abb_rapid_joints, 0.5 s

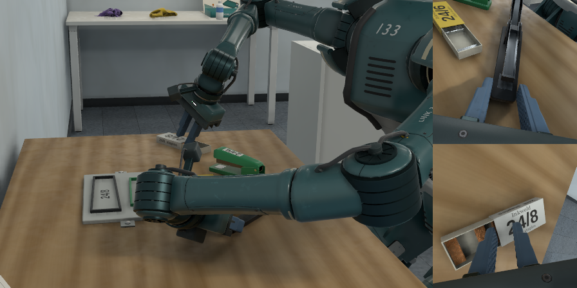R joints 107 63 -123 127 -121 86 32, 411 -339 28, 29 -40 -87, 51 -71 49, 22. L joints 68 40 -82 74 -46 92 -104, 411 130 16, -60 -62 -51, -72 70 0, 33. Torso joints 248. Base. Camera 613 1060 445, -18 -94 -29, -98 19 1
T_ROB_R: MoveAbsJ [107.1,62.8,-123.4,126.8,-120.8,85.9,32.3], vmax, fine, tool0;
T_ROB_R: g_MoveTo 22.0;
T_ROB_L: MoveAbsJ [68.2,39.5,-82.4,74.4,-46.1,92.5,-103.6], vmax, fine, tool0;
T_ROB_L: g_MoveTo 33.1;
Set_torso [248.2];
Set_base [0.0,0.0,0.0];

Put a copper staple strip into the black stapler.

T_ROB_R: MoveAbsJ [106.6,61.8,-123.1,127.9,-120.9,86.6,34.1], vmax, fine, tool0;
T_ROB_L: MoveAbsJ [68.2,39.5,-82.4,74.3,-46.1,92.5,-103.6], vmax, fine, tool0;
T_ROB_L: g_MoveTo 19.9;
Set_base [-0.2,-0.1,0.0];
